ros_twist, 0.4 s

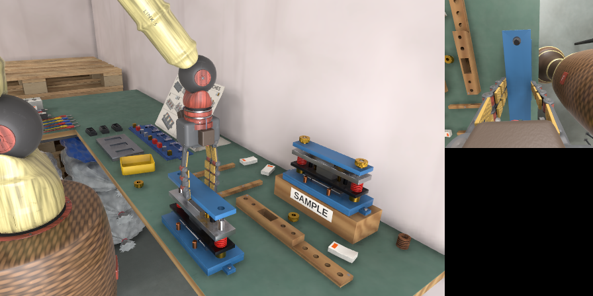R 414 20 160, 0 0 -100, -96 -29 0, 55. Base. Camera 248 -696 570, 28 88 -38, 96 -29 2

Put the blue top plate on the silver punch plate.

twist: {linear: {x: -0.002, y: 0.000, z: -0.031}, angular: {x: 0.00, y: 0.00, z: 0.00}}
gripper: {position: 0.044}
cmd_vel: {linear: {x: 0.000, y: 0.000}, angular: {z: 0.000}}
